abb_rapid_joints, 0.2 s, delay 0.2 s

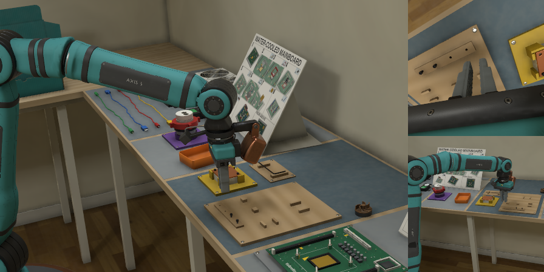R joints -25 8 99 0 73 -21, 666 286 51, 0 0 -100, -72 69 0, 13. Camera 1596 -920 763, -59 73 -35, 79 60 -8
MoveAbsJ [-25.2,8.2,98.8,0.1,73.0,-20.9], vmax, fine, tool0;
g_MoveTo 12.8;

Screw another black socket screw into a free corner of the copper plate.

MoveAbsJ [-21.6,9.9,96.7,0.0,73.6,-83.5], vmax, fine, tool0;
